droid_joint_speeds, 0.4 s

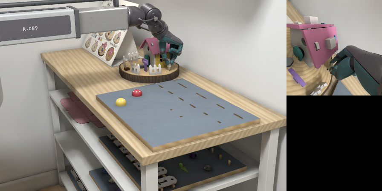R joints 1 89 158 10 -53 -17, 792 27 71, 0 0 -100, 98 22 0, 4, tips 15 39 121, 23 62 123, 6 52 122, -8 30 66, -17 31 58. Torso joints 583. Base. Camera 16 -1266 505, 42 83 -36, 89 -46 -3

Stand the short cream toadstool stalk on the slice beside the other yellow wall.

[0.02, 0.00, -0.002, 0.05, 0.00, -0.02, 1.00, 0.000, 0.000, 0.000, 0.000, 0.000, 0.000, 0.000, 0.000, 0.000, 0.000, 0.000, 0.000, 0.000, 0.000, 0.000, 0.000, 0.000, 0.000, 0.000]
